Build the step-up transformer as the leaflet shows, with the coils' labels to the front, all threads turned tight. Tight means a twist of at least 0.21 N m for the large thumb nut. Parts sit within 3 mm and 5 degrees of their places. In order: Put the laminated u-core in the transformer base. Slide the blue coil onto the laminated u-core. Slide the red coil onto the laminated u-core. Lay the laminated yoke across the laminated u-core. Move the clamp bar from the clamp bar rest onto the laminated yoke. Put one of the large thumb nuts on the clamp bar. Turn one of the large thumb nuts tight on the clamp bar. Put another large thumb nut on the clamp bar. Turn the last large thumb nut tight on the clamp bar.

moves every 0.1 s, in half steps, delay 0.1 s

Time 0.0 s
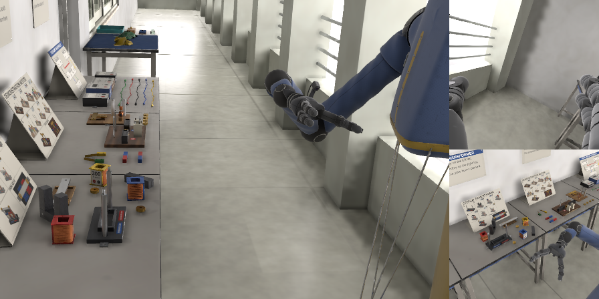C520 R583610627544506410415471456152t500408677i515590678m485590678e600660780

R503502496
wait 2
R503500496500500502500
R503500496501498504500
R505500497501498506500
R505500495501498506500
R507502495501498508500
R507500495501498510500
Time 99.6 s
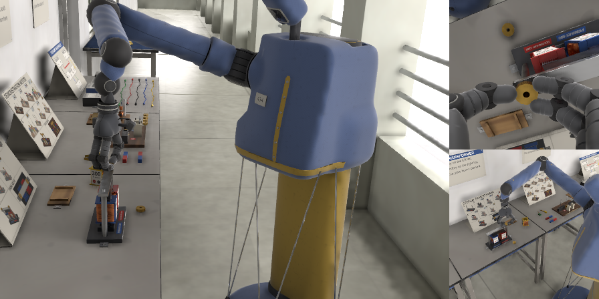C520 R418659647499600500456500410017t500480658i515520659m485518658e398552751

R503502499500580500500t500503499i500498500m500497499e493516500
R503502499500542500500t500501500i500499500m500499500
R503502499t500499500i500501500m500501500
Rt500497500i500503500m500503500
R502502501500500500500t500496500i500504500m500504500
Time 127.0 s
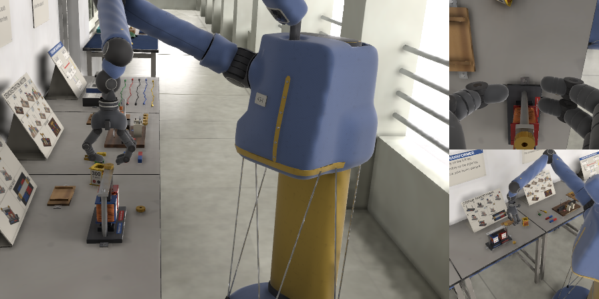C520 R417663665499600500600501500039t500468659i515530660m485530660e399542766

R529530499500536500500e494516491
R530530497500536500500
R531528491500536500500
R532530489500538500500
R530528486500536500500
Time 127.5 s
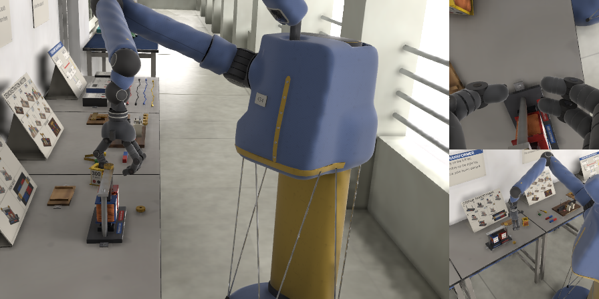C520 R424671664500600501594501466039t500468659i515530660m485530660e398547761

R530526486500536500500
R531526484500536500500e497518475
R529526483498536499500e499516476
R529526483498536499500
R528524482500536500500
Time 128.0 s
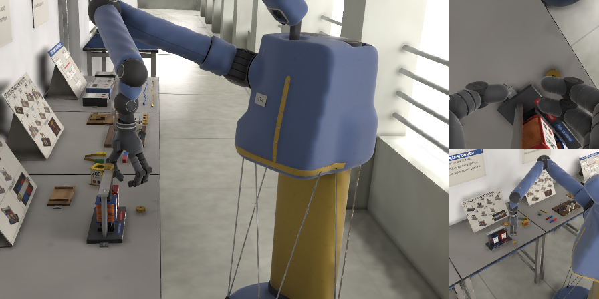C520 R431678659500600500577500437039t500468659i515530660m485530660e397553754

R529526480500536500500
R529528480499536502500
R526528481499536502500
R526526481500536500500
R526526481500536500500e501520472
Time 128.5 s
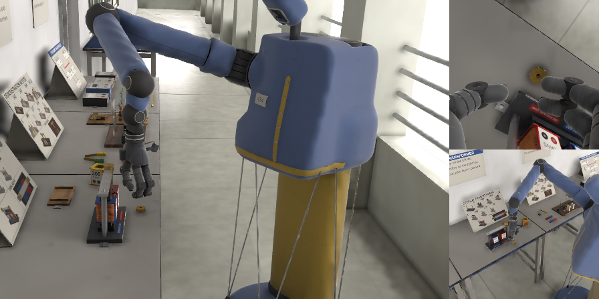C520 R438685654500600501552501414039t500468659i515530660m485530660e397559745

R522528483499532502500e501518475
R518524485499526502500e500518481
R513516490500520500500e498516487
R508508495
hold
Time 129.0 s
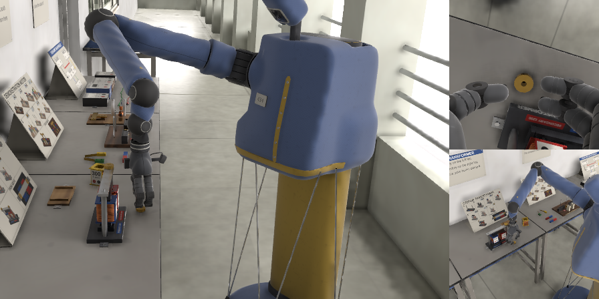C520 R441690651500600501532501405039t500468659i515530660m485530660e397563740

hold
hold
hold
R501520503497500501500
R501538503
R501538503
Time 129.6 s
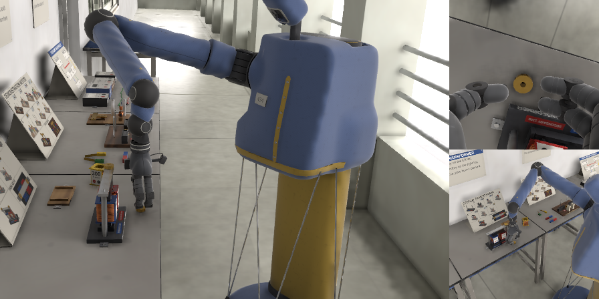C520 R441693651500600500532500405039t500468659i515530660m485530660e396566740

R502528501500498500500
R503520502
R504514500
hold
R502508501
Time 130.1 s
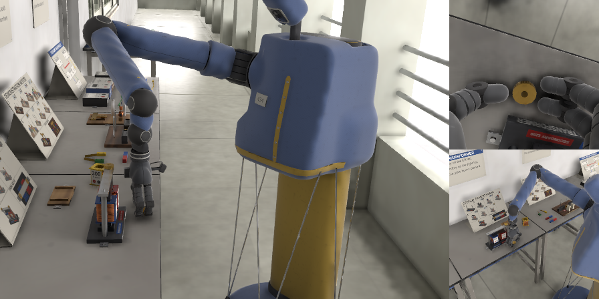C520 R441698651500600499533499406038t500469658i515529659m485529659e396569740

Ri500501501m500501501
hold
Rt500505501i500497501m500497501
R502506501t500512501i500489501m500489501
R502502501
Rt500509500i500488500m500488500
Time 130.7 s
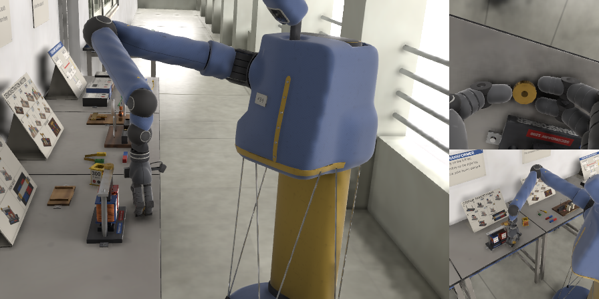C520 R441697651500600500533499406022t500478659i515522660m485522660e396569740

Rt500495500i500500499m500501500
Rt500497498i500498498m500500498
Rt500501497i500497498m500499498
Rt500505497i500496498m500497498
hold
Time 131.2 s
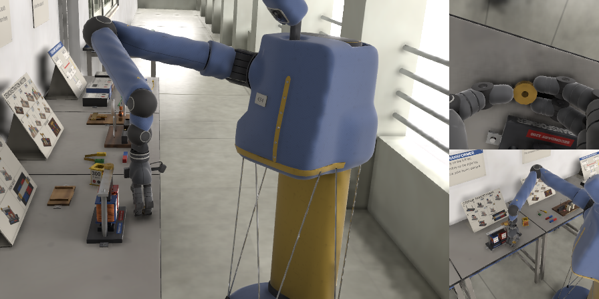C520 R441698651500600500533500406021t500476657i515521659m485519659e396569740

Rt500506498i500494498m500495499
hold
hold
Rt500506498i500493498
Rt500504499i500495499m500498499
Rm500498500
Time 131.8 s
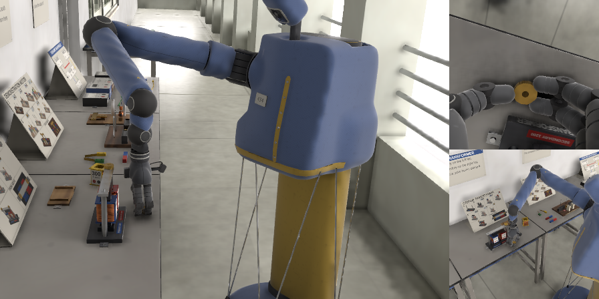C520 R441698651500600500533500406019t500477657i515520659m485518659e396569740

hold
R502502501
Rm500497499
Rt500505498i500494498
Rt500506497i500493497m500496498
hold
R503498502t500507498m500495499e503492499
R503490502i500493498m500495499
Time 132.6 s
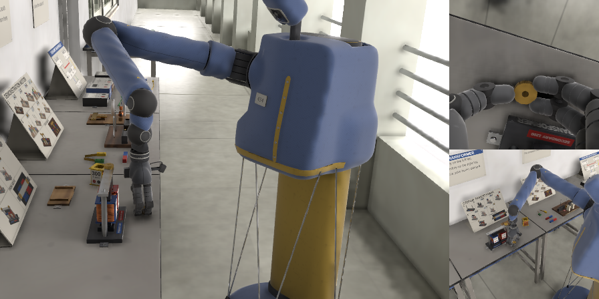C520 R441698651500600500533500406019t500477657i515520659m485518659e396568740

R503482499
R503478499500498500500t500504498i500494498m500497498
R506480501500492500500
R510484504500484500500
R510484506500476500500m500497499
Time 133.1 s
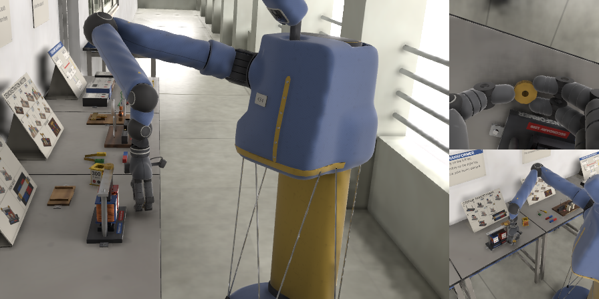C520 R442693652500600499539499408019t500477658i515520660m485518660e396565741

R512482507500470500500
R515478509502466501500t500505498e507472504
R517478510502462501500t500506497i500493497m500496498e508470502
R520476510500462500500t500507497e506476506
R520476510500462500500i500492497m500495498e505478508
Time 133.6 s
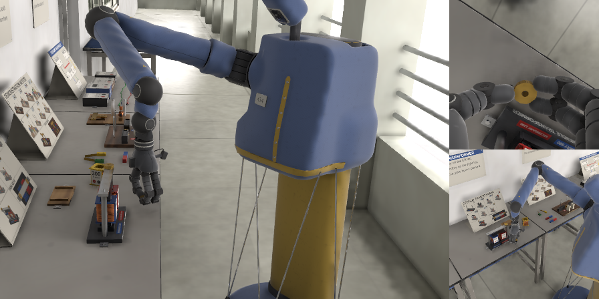C520 R445688654500600500563500423019t500477658i515520660m485518660e398559743

R519478512500462500500e507476507
R518478509500460500500
R520476510500460500500
R520478510500462500500
R520478510500462500500
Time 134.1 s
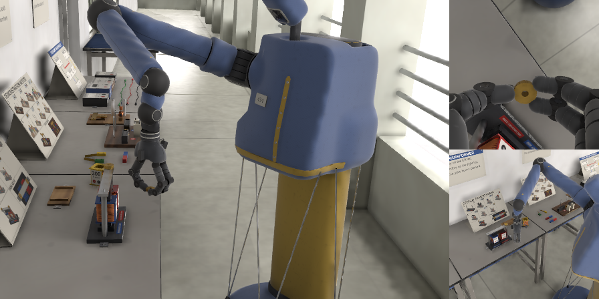C520 R449681657500600499587500450019t500477658i515520660m485517660e400553744

R521478508503460499500
R521478508503462499500e509476501
R521478508500462500500e510476504
R519478507500462500500e509472508
R520476505500460500500
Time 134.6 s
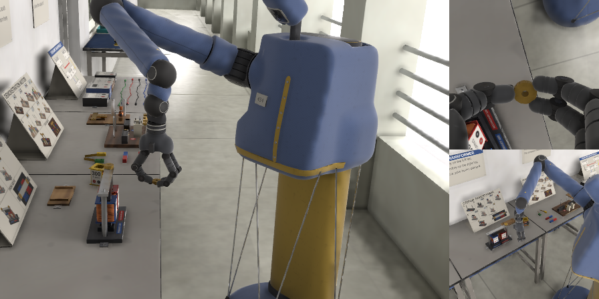C520 R454675659500600499599500484019t500477658i515520660m485517660e402546745

R520476503500460500500
R518474502500462500500
R517474499500462500500
R517474496500462500500
R512474491500460500500e515472498
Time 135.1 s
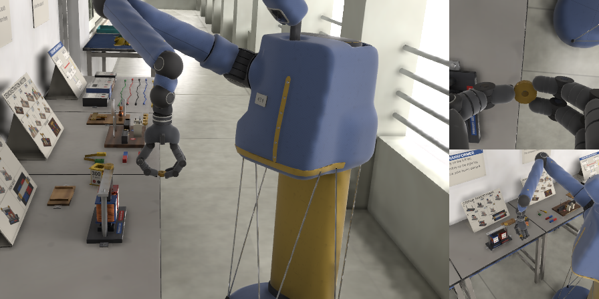C520 R458668660500600499598500520019t500477658i515520660m485517660e405541745

R508474486502462501500e515474495
R506476483500462500500e513480494
R501480479501462498500
R495482478500460500500
R493486477500462500500
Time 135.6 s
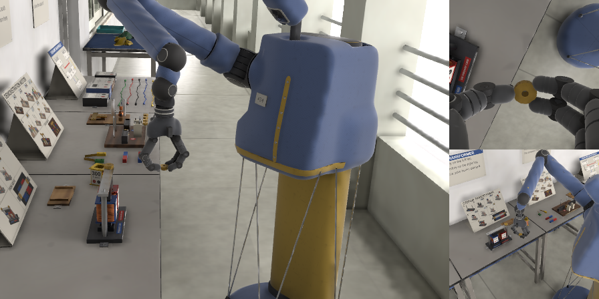C520 R459662656501600500584499554019t500477658i515520660m485517660e408535743

R491488476500462500500
R490488475500462500500
R490490475499460502500e513484490
R487492476499462502500e513484490
R487492476499462502500e512486491
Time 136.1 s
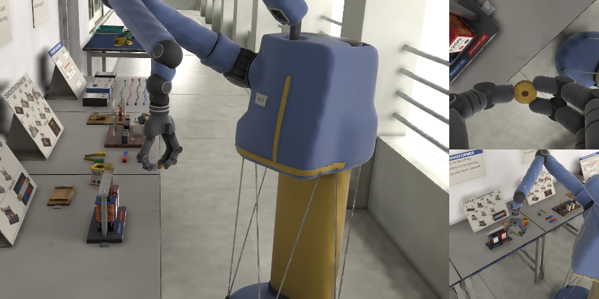C520 R456659649501600500559500581019t500477658i515520660m485517660e412532740

R485492474500462500500
R486494477500462500500t500506498i500492496m500496498
R486496477499462502500
R484496476499460502500
R485494474500460500500
